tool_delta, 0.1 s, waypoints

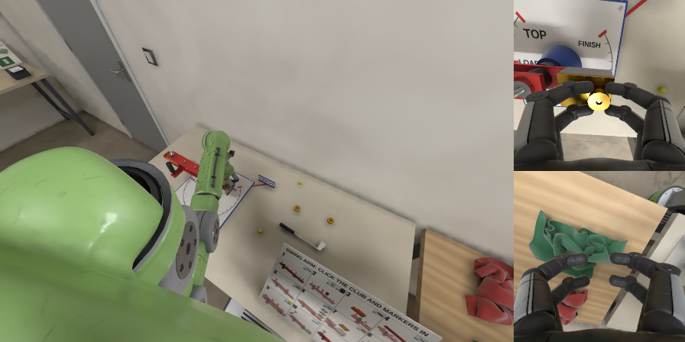R 653 667 -235, 0 100 0, -98 0 21, 28, tips 18 -22 130, 18 22 130, -18 22 130, -18 -22 130. L -142 701 467, -1 100 0, 88 1 -48, 15, tips 18 15 131, 18 -15 131, -18 -15 130, -18 15 131. Base. Camera 862, 0 79 61, 100 0 0

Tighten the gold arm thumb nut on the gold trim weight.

R500500500500500499501t500500500i500501500m500500500r500500500 L501500500499500405501t500501500i500500500m500500500r500500500 B500500500
